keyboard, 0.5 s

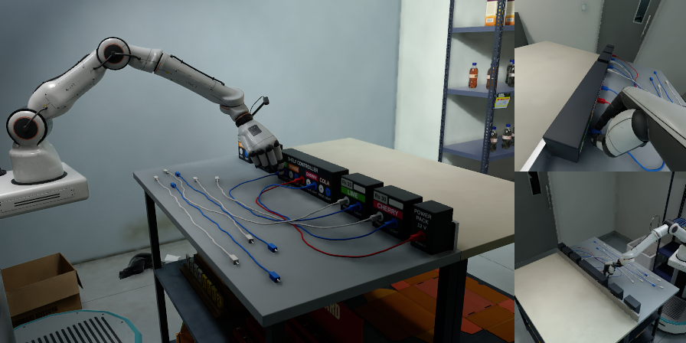R 57 440 1525, 34 92 18, 37 4 -93, 0, tips 21 52 176, 23 81 179, 10 64 90, -14 61 80, -31 59 73. Base. Camera 492, -1 28 96, 100 4 0

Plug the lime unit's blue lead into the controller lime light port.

> d3 f2 w3 thumb 0 6 -3 index 1 -7 -4 middle 0 0 -2
